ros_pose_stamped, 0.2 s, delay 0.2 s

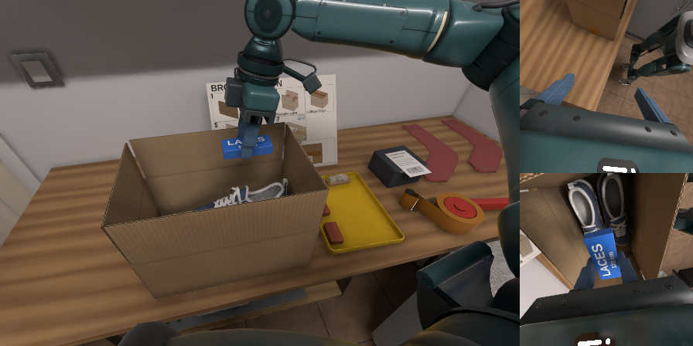R 449 -147 291, 3 21 -98, -98 19 1, 38. L 400 393 315, 1 -58 -82, -100 0 -1, 110. Base. Head -23 42. Camera 106 -33 545, 68 -29 -67, -39 -92 0
right_pose: {position: {x: 0.4493, y: -0.1471, z: 0.2913}, orientation: {x: -0.634, y: 0.766, z: 0.072, w: 0.080}}
right_gripper: {position: 0.0379}
left_pose: {position: {x: 0.3999, y: 0.3930, z: 0.3151}, orientation: {x: 0.673, y: -0.675, z: 0.219, w: 0.211}}
left_gripper: {position: 0.1096}
base: {forward: 0.0000, left: 0.0000, turn_left: 0.000}
head: {pan: -0.402, tilt: 0.733}

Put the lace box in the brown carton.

right_pose: {position: {x: 0.4704, y: -0.0383, z: 0.2376}, orientation: {x: -0.634, y: 0.766, z: 0.073, w: 0.084}}
right_gripper: {position: 0.0280}
left_pose: {position: {x: 0.3999, y: 0.3930, z: 0.3154}, orientation: {x: 0.673, y: -0.674, z: 0.219, w: 0.211}}
base: {forward: 0.0001, left: 0.0000, turn_left: 0.000}
